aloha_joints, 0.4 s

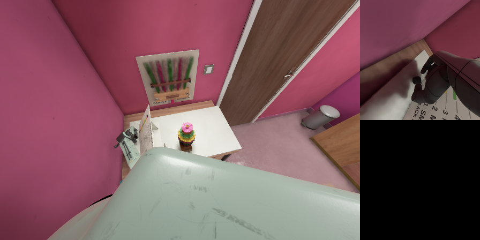R joints 38 25 52 -26 -44 22, 548 -441 45, -18 -14 -97, 63 -77 0, 22, tips 22 27 129, 22 85 131, 8 52 90, -14 49 80. Torso joints 828. Base. Head -76 55. Camera 48 -70 997, 14 -56 -82, -97 -24 0
[0.664, 0.435, 0.900, -0.455, -0.776, 0.380, 0.19, 0.022, 0.027, 0.129, 0.022, 0.085, 0.131, 0.008, 0.052, 0.090, -0.014, 0.049, 0.080, 0.828, 0.000, 0.000, 0.000, -1.326, 0.961]

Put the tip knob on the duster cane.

[0.678, 0.465, 0.811, -0.474, -0.718, 0.401, 0.19, 0.022, 0.028, 0.129, 0.022, 0.085, 0.130, 0.008, 0.052, 0.089, -0.014, 0.049, 0.079, 0.828, 0.000, 0.000, -0.001, -1.324, 0.961]
